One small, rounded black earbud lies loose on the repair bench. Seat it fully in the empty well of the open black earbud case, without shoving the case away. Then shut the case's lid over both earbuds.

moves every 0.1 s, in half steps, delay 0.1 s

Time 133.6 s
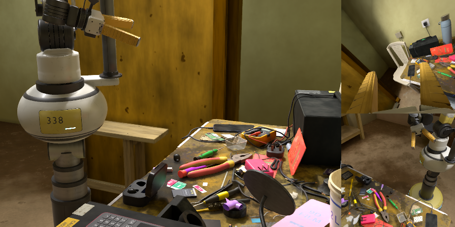C517 R470539612590530532523530407111e390452667

hold
R500504500
R500512500e500512500
R500524500e498526504
R500536500e498540504
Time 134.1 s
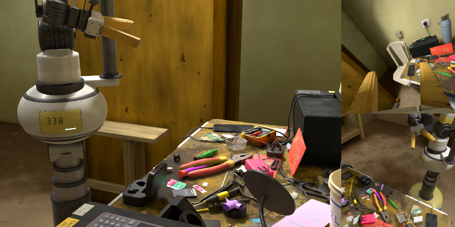C517 R470542612590530532523530407111e390454667

R500546500e502542496
R500556500e505542483
R500550500e503540488
R500546500e502542496
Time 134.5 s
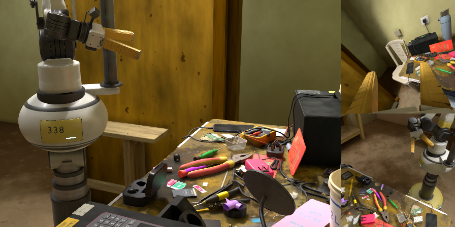C517 R470552612590530532523530407111e391463664

R500542500e499542502
R500540500e498544506
R500540500e498544506
R499542502e499544502
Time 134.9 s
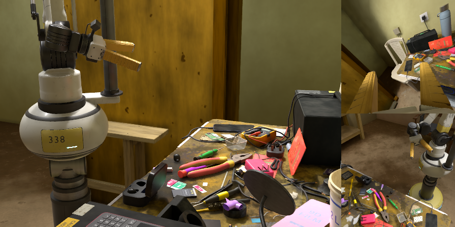C517 R470561613590530532523530407111e391472665

R500546500e501544498
R501544498e500544500
R500542500e499544502
R500544500e499544502
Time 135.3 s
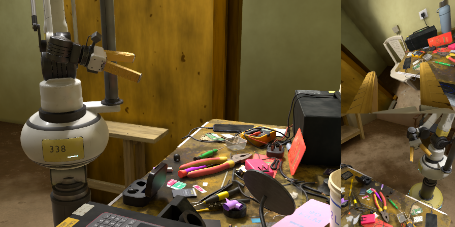C517 R470570612590530532523530407111e391481664

R500544500e499544502
R500542500e499542502
R499542502e498544504
R500538500e498544510
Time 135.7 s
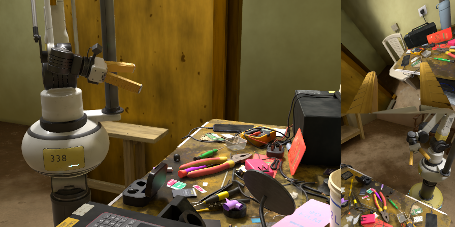C517 R470578613590530532523530407111e391487664

R500532500e494546519
R500520500e495534517
Re499516508
hold
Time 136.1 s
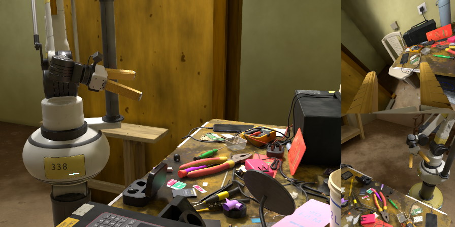C517 R470583613590530532523530407111e390497668

R500502500
hold
hold
R509506482498506504460
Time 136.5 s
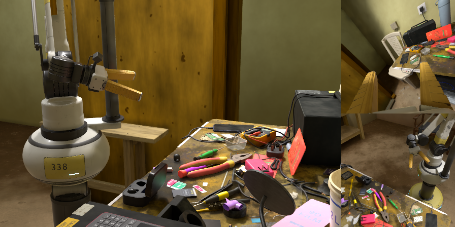C517 R470584613590530532523530407111e390496667

R521512465494512508460
R534520443490520513460
R544526430488526519500
R549534418487530521500
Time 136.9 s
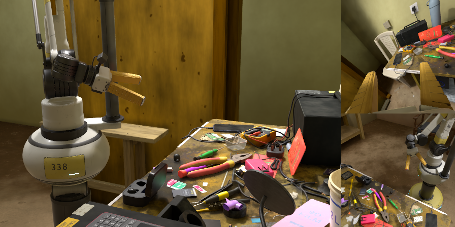C517 R477587602590539519509527404105e390496665

R550538415485530520460
R550544415485532520460
R551548413485532522464
R548552414485532522500
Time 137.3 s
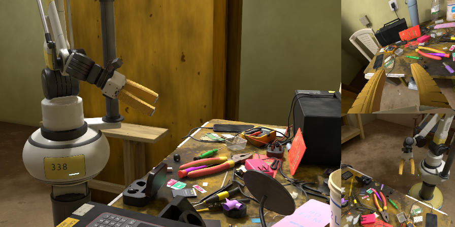C517 R487596585585552497486517403071e393495656

R548556414485532522500
R545558421485530520500
R542556429486526518500
R532546444489520515500
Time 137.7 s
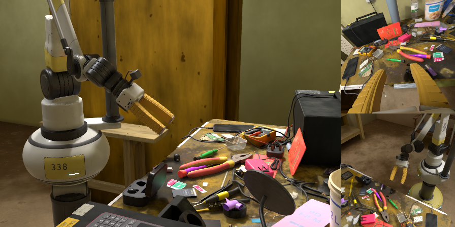C517 R497608568575562475465505406048e403496642

R522530463494514510500
R509516482
hold
hold
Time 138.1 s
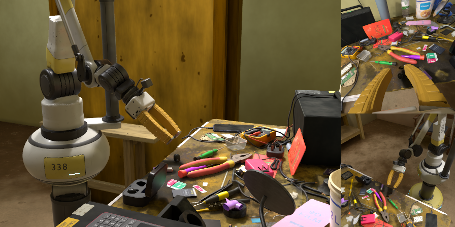C517 R500612563570564469460500409036e407497638

hold
R507522499
R512542496
R518552494
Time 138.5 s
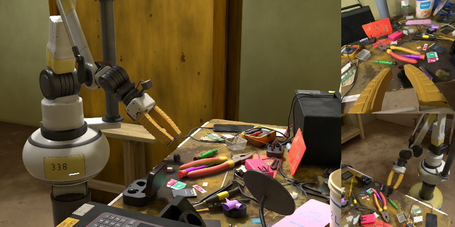C517 R501616563570564469460500409036e411499634

R515546495
R510536496
R509530495
R505516498
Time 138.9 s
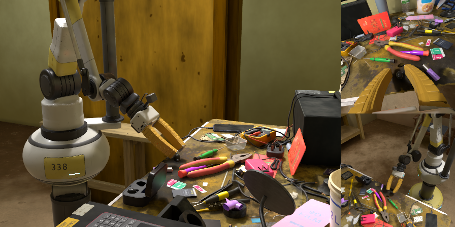C517 R503624562570564469460500409036e419503626

hold
R500500500
R500500500499500502474
hold
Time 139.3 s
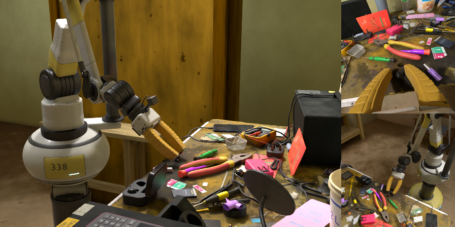C517 R504625562570565469460500409036e420503625

hold
hold
hold
hold
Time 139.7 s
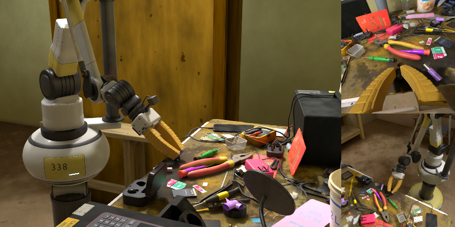C517 R504625562570565469460500409013e419503626

hold
hold
R501478498
R496456494
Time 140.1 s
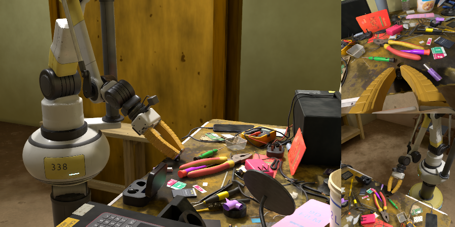C517 R504624562570565469460500409013e418502627

R485444479
R473448456
R458468429501498498500
R445486412
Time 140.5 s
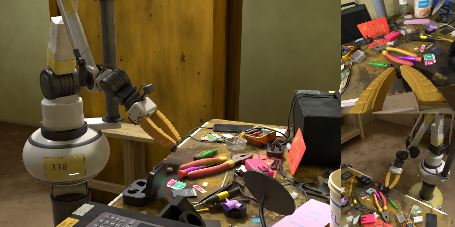C517 R499614554570565470460500408013e410499632

R441496402
R438498399498498499500
R437498401
R438500399
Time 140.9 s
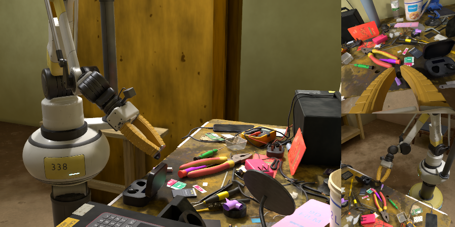C517 R488613536571564471462500408013e409501625

R442498405499500502500
R447498413
R458498433
R472500458
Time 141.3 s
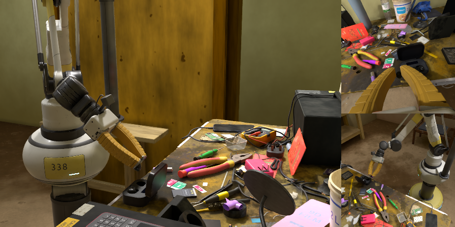C517 R476612517571565472463500407013e407504615

R487500479
R495500491500500500500
hold
hold
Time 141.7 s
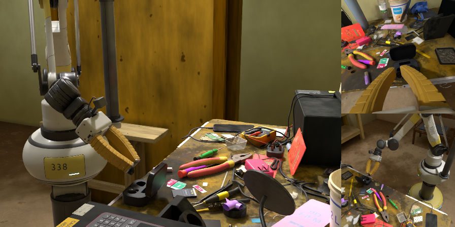C517 R473612513571565472463500407013e406506611

R520506493
R536512487
R537520485
R524520490
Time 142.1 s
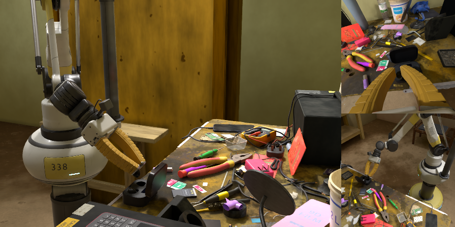C517 R479615511571565472463500407013e408508608

R513522495
R505522498
R500522500
R499518502500498500510
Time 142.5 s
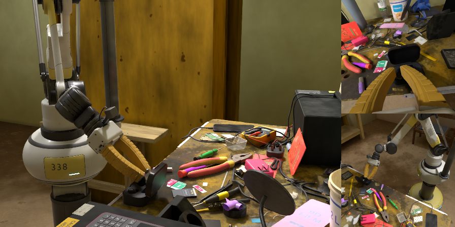C517 R480619511571565472463500407013e410510605

R500512500
hold
hold
hold
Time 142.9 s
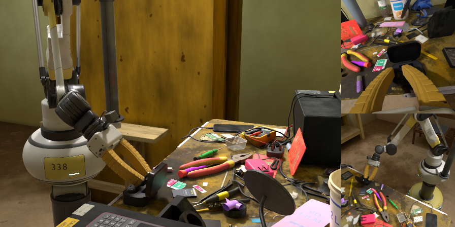C517 R480621511571565472463500407023e410511604

hold
R500492500
R500484500500500500477
R498486499
hold
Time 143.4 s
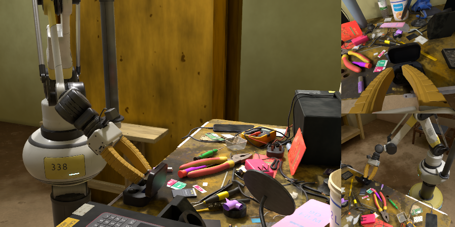C517 R480618511571565472463500407023e410510605

R500500500
hold
hold
hold
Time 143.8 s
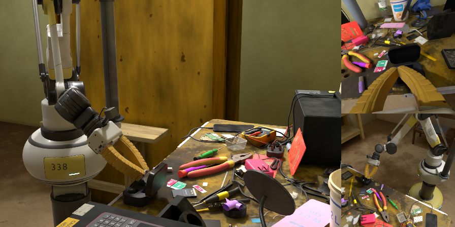C517 R480618511571565472463500407000e410510605

R500504500
R500510500
R501512498
R501510498
R500506500
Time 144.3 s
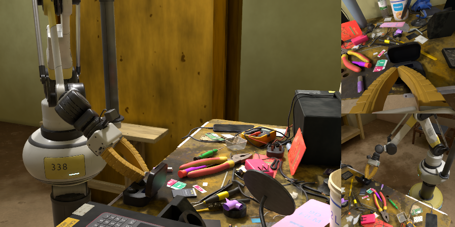C517 R480620511571564472463500407000e410511604

R500506500
hold
hold
R500488500501500503500
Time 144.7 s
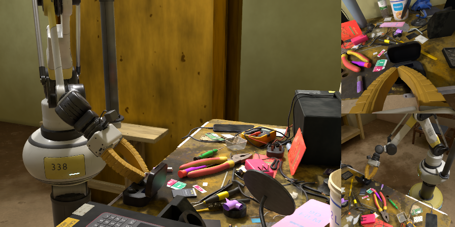C517 R480620511571564472463500407000e410511604

R501472498502500505540
R502472496504500512540
R501482492508500518540
R503494486511500526540
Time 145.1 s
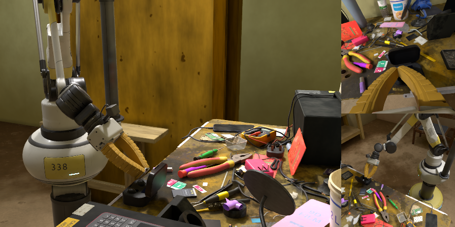C517 R480616510567569474463500407011e410509608

R503496486513500531540
R502498486512500535540
R502498486512500535540
R502498486512502533540
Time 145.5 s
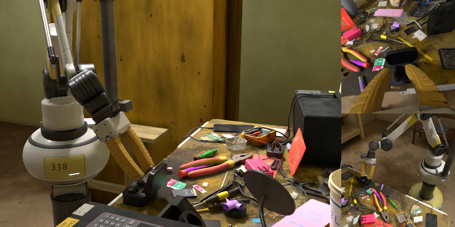C517 R481615507550585481464500407054e413510607

R501496487514502534540
R499496487512500533524
R501496487511500531500
R502498490508500523500
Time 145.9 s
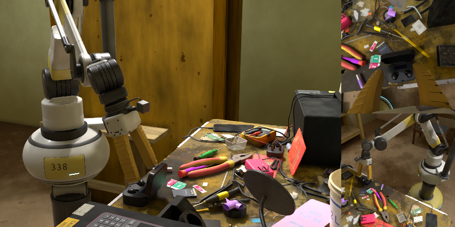C517 R481614504528595489463500407093e419514603

R500498494505500515500
hold
hold
hold
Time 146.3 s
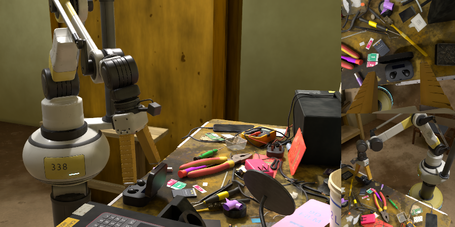C517 R481614503519598492463500407111e421516601

hold
R512504496
R524508490
R531510487
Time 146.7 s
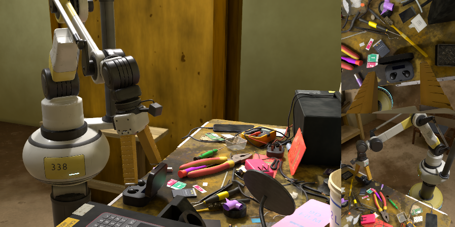C517 R483615502519598492463500407111e422517600

R531510487
R528508490500500500500
R524508490
R513504495
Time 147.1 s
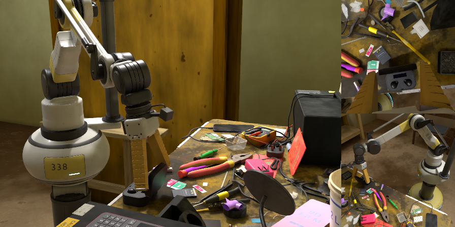C517 R489617500519598492463500407111e425521597

hold
hold
R500500500500500500482
hold
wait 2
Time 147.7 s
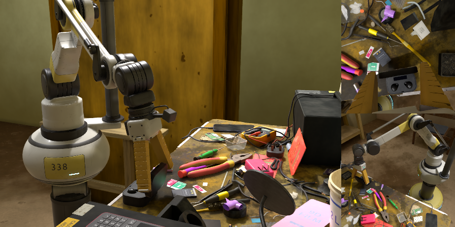C517 R490617500519598492463500407111e426521597

hold
hold
hold
R500500500500500500494
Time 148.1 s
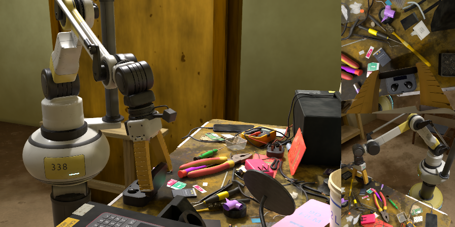C517 R490617500519598492463500407095e426521597

hold
hold
R497498501496500490500
R495498502493500480500
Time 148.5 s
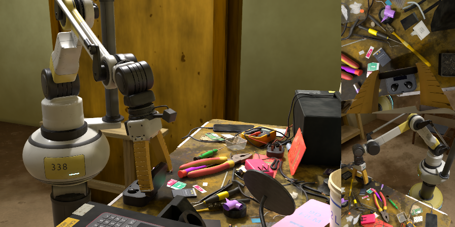C517 R490617500520598492463500407094e425520597

R490496504488500471500
R490496502486500466500
R490496504486500462500
R488498504486500462500
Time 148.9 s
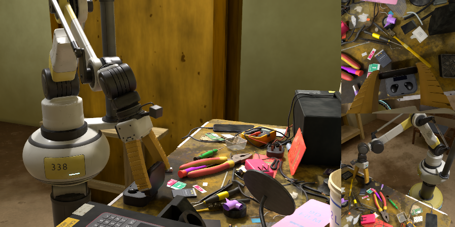C517 R488616500540590484463500407094e418514602

R488498504486500462500
R489498506486500462500
R490500504485500463500
R490502502487500469513
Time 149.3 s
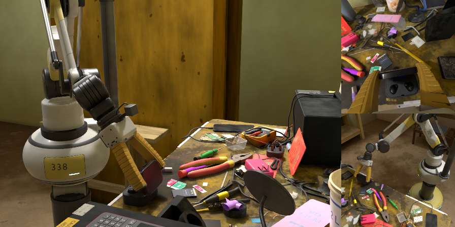C517 R486616502563574475463500407094e413512603

R493502501493500480500
R497500501
hold
hold
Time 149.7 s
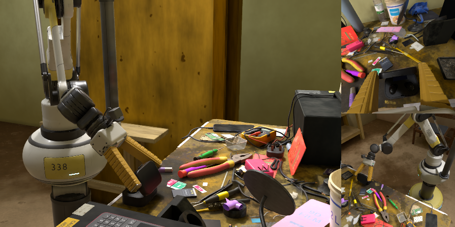C517 R485616502571564471463500407111e411513602

hold
R505480498
R508458497500500500460
R510450498500500500460
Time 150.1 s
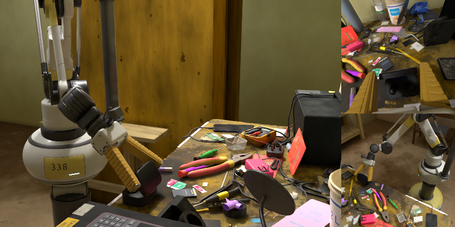C517 R485613501571565472463500407111e411511604

R510458498500500500460
R508476497
hold
R500498500498500499460
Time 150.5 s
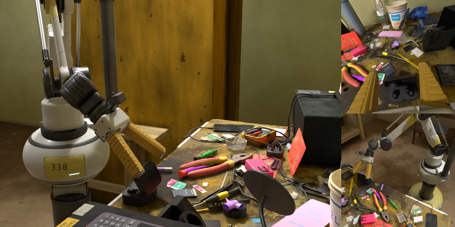C517 R487606501571565472463500407082e411510606

R500500500498500499460
R500500500500500500460
R500500500500500500460
R500500500500500500477
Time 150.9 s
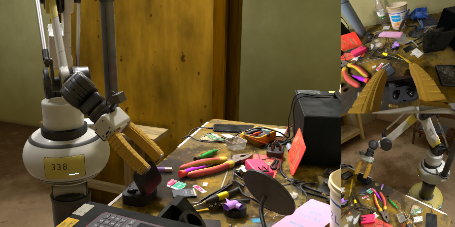C517 R487606501571565471463500407052e411509606

hold
hold
R497500501
R485504505
R472510510
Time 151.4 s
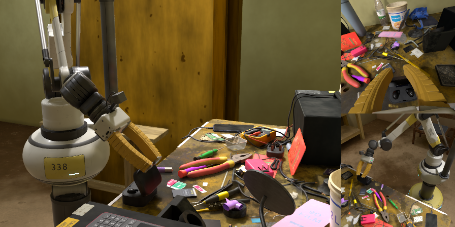C517 R486606501571565471463500407030e410509607

R463518515
R461524516
R464532513
R469536511
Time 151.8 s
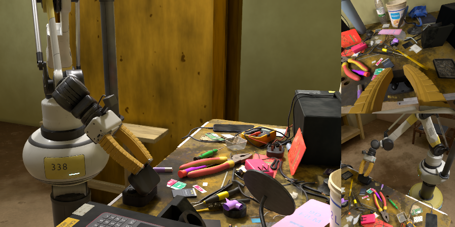C517 R479610504571564471462499407030e408509606

R480534507
R488526504
R497520503
R499516502
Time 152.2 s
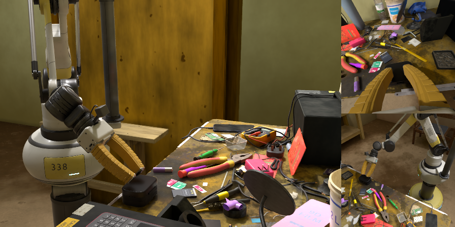C517 R475616505571564471463500407030e408510604

R500510500
hold
hold
R500484500
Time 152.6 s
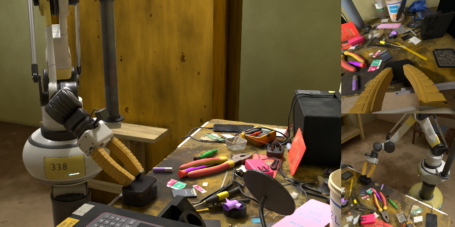C517 R475618506571564471463500407030e408511603

R497464501500500500540
R484444507500500500540
R471434512500500500540
R461428516500500500540
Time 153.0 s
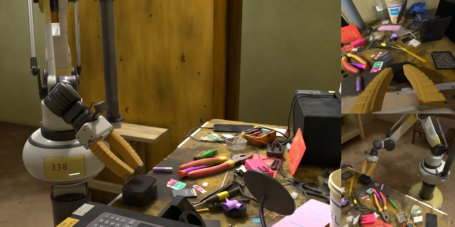C517 R473610506571565471463500407030e405506610

R458432517500500500540
R466448514501500498540
R477466508499500497540
R488482504
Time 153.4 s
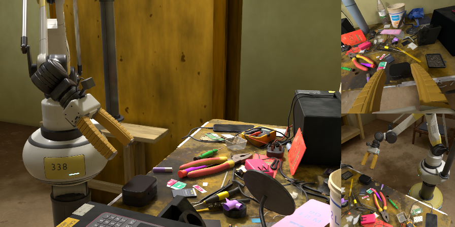C517 R466597509571565472463500407070e401502619

hold
hold
hold
hold
